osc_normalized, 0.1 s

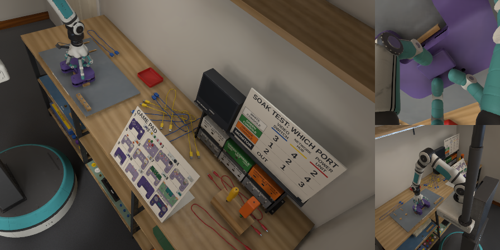R 535 78 885, -4 0 -100, 100 -4 -4, 32, tips 0 -25 133, 97 -32 140, 14 19 133, -14 19 133, -97 -32 141. Base. Camera 40 -1109 1983, 51 37 -78, 73 -66 17

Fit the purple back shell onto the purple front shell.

[0.002, 0.000, -0.026, 0.004, -0.003, 0.000, 0.78, 0.000, 0.000, 0.000, 0.000, 0.000, 0.000, 0.000, 0.000, 0.000, 0.000, 0.000, 0.000, 0.000, 0.000, 0.000, 0.000, 0.000, 0.000]
